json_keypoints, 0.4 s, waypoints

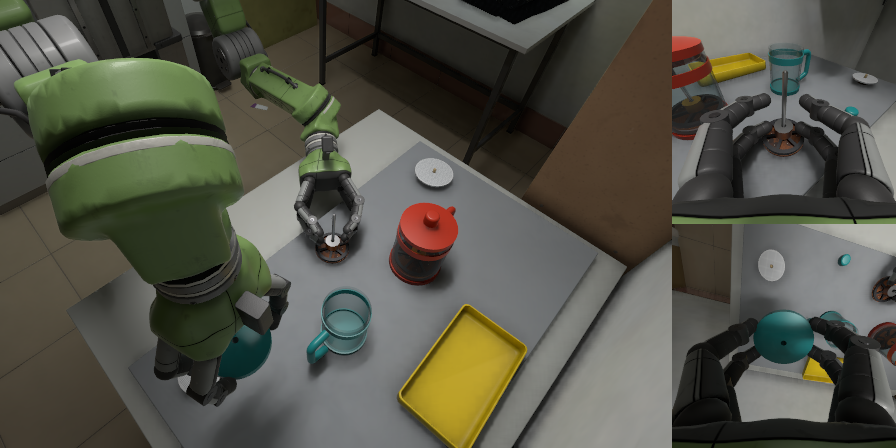R 671 -231 215, 0 0 -100, -26 97 0, 54, tips 19 -35 146, 18 35 146, -18 35 146, -18 -36 146. L 577 8 68, 77 -59 -24, -61 -79 0, 31, tips 18 24 146, 18 -23 146, -18 -22 146, -18 22 146. Base. Camera 825 -265 600, -39 44 -81, 71 70 4
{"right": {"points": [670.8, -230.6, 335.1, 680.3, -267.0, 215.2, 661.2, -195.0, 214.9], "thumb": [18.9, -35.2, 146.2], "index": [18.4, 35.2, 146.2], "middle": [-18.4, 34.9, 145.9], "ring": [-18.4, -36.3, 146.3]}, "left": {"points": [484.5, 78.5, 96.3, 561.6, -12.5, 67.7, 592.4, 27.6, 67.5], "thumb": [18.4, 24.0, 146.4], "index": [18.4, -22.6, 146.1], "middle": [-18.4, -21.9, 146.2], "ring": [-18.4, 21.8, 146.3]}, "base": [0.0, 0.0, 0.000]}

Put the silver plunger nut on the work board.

{"right": {"points": [670.6, -231.1, 335.1, 678.3, -260.2, 215.2, 663.0, -202.7, 215.0], "thumb": [18.8, -27.8, 145.2], "index": [18.4, 23.3, 144.4], "middle": [-18.4, 23.2, 144.2], "ring": [-18.4, -23.0, 144.4]}, "left": {"points": [488.1, 74.9, 91.0, 564.2, -17.3, 62.2, 596.9, 25.6, 62.0], "thumb": [18.4, 24.5, 146.4], "index": [18.4, -25.1, 146.9], "middle": [-18.4, -24.7, 147.0], "ring": [-18.4, 24.7, 146.7]}, "base": [0.1, 0.0, 0.000]}
